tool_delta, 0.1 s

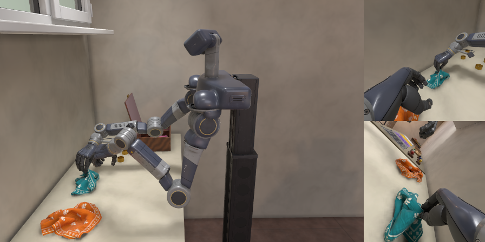R -503 671 1312, -23 94 -26, -17 -31 -94, 0, tips 14 43 124, 22 51 126, 6 45 123, -13 47 122, -28 49 109. L -330 535 1134, -5 89 45, 96 17 -23, 36, tips 15 -21 124, 21 -72 125, 4 -72 126, -13 -73 122, -28 -75 109. Base. Camera 1542, 0 29 96, 100 0 0

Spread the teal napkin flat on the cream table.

R501508465500500500501t506538478i497475487m499492495r500500500l500500500 L500500500500500500500t500500500i500500500m500500500r500500500l500500500 B500500500
